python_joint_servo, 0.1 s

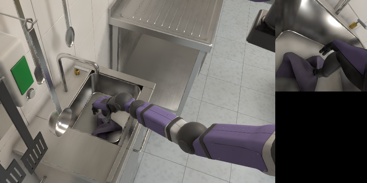R joints 18 34 40 -5 -37 -2, 633 -164 802, 0 0 -100, 98 -19 0, 60, tips 15 10 122, 24 85 123, 6 85 123, -9 31 78, -18 32 70. Torso joints 378. Base. Camera 249 362 1819, 24 -57 -78, -88 -48 8
arm.servo_j([0.309, 0.589, 0.704, -0.094, -0.654, -0.040])
arm.gripper.move(0.060)
arm.move_thumb(0.015, 0.010, 0.122)
arm.move_index(0.024, 0.085, 0.123)
arm.move_middle(0.006, 0.085, 0.123)
arm.move_ring(-0.009, 0.031, 0.078)
arm.move_little(-0.018, 0.032, 0.070)
torso.move(0.378)
base.move(0.000, 0.000, 0.000)

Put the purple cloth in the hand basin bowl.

arm.servo_j([0.309, 0.571, 0.768, -0.097, -0.699, -0.034])
arm.move_little(-0.018, 0.032, 0.071)
torso.move(0.358)
